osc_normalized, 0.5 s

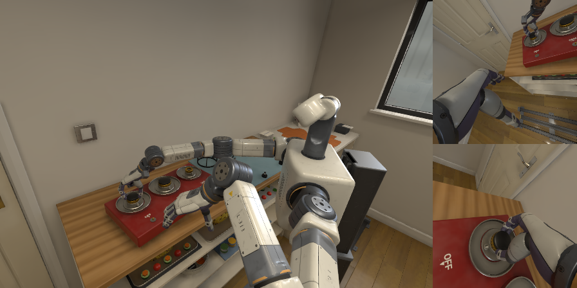R 756 58 115, 0 1 -100, 95 32 0, 43, tips 14 17 124, 24 75 125, 7 75 125, -10 43 56, -22 42 51. L 399 301 292, 0 0 -100, -100 0 0, 96, tips 15 12 123, 21 -106 124, 4 -106 125, -13 -107 122, -28 -104 102. Base. Camera 255 729 754, 18 -89 -42, -97 -22 6

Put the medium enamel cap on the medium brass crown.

[-0.012, -0.022, 0.067, -0.013, 0.004, -0.014, -0.27, -0.002, -0.156, 0.013, 0.007, 0.116, 0.008, 0.000, 0.111, 0.009, 0.001, -0.008, 0.028, -0.004, -0.001, 0.021, 0.000, 0.000, 0.000, 0.000, 0.000, 0.000, -1.00, 0.000, 0.000, 0.000, 0.000, 0.000, 0.000, 0.000, 0.000, 0.000, 0.000, 0.000, 0.000, 0.000, 0.000, 0.000, 0.000, 0.000, 0.000]
